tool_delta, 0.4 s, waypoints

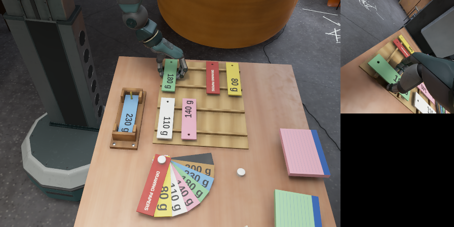R 8 738 809, -3 99 -12, 100 3 -7, 40, tips 15 17 125, 21 72 126, 4 73 126. Base. Camera 1583, 1 76 65, 100 -1 0

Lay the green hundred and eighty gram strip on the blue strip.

R497498479500500500483t501519495i499490497m500493497
